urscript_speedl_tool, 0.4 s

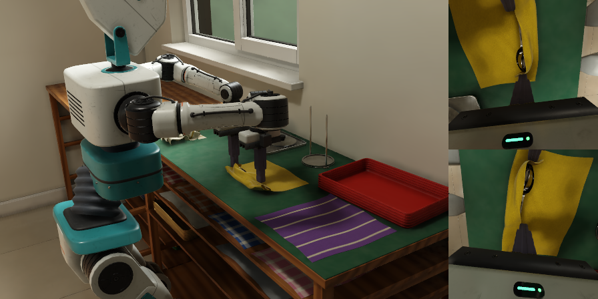R 83 681 1522, 0 100 0, 87 0 49, 0. L 0 684 1665, 0 100 0, -88 0 -48, 0. Base. Camera 702, -2 35 94, 100 5 0

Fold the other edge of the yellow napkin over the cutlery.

speedl(in_tool([0.001, 0.039, 0.002, 0.00, 0.00, 0.00]), a=5) # right
rq_move(255) # right
speedl(in_tool([0.000, -0.042, -0.009, 0.00, 0.00, 0.00]), a=5) # left
rq_move(255) # left
set_base([0.000, 0.000, 0.000])
